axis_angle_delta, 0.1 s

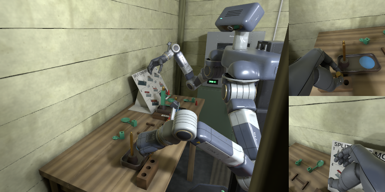R 456 -301 282, 6 70 -71, 100 -9 0, 44, tips 15 17 124, 21 76 126, 4 77 126, -12 77 122, -27 79 109. L 412 350 124, 0 -49 -87, -100 1 0, 3, tips 15 -31 124, 16 -55 125, 7 -44 64, -10 -41 57, -21 -40 52. Base. Camera 341 925 547, 14 -93 -34, -99 -15 -1

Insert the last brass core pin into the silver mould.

right position: 0.0 0.0 0.0; gripper: 4.4; thumb: 0.0 0.0 0.0; index: 0.0 0.0 0.0; middle: 0.0 0.1 0.0; ring: 0.0 0.0 0.0; little: 0.0 0.0 0.0
left position: -1.1 -4.4 2.1; rotation: 0.00 0.01 -1.00 5.5; gripper: 0.0; thumb: 0.1 -1.0 -0.3; index: 0.2 1.0 -0.4; middle: 0.0 -0.1 -0.1; ring: -0.1 -0.1 0.0; little: 0.0 -0.1 -0.1
base: 0.0 0.0 0.0
